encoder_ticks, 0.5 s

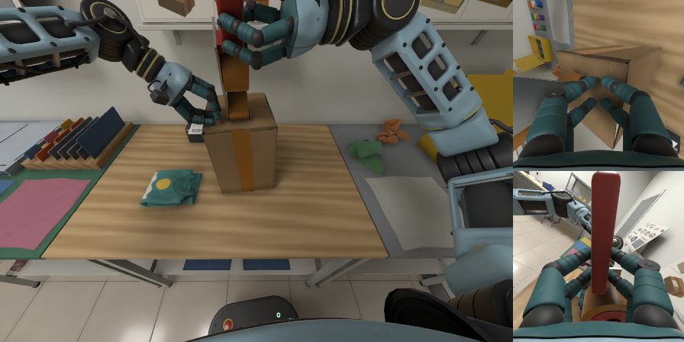R joints 82 48 -49 104 139 -48 19, 449 -21 467, 5 100 -3, 82 -3 57, 15, tips 19 -13 130, 19 18 131, -19 16 131, -19 -15 131. L joints 127 30 -122 77 -20 65 117, 531 37 286, -2 -67 -74, 2 74 -67, 5, tips 19 10 131, 19 -11 131, -19 -11 132, -19 10 131. Torso joints 638. Base. Head -9 49. Camera 130 -12 516, 65 -10 -75, -15 -99 0
2983,2597,1491,3229,3634,1504,2268,15,19,-13,130,19,18,131,-19,16,131,-19,-15,131,3498,2385,662,2923,1823,2789,3374,5,19,10,131,19,-11,131,-19,-11,132,-19,10,131,638,0,0,2048,1950,2603

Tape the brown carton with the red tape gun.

2968,2606,1489,3246,3635,1512,2277,0,19,12,116,19,-21,105,-19,-20,107,-19,21,108,3492,2384,660,2922,1822,2786,3371,14,19,19,134,19,-11,131,-19,-11,131,-19,19,134,638,0,0,2048,1950,2603
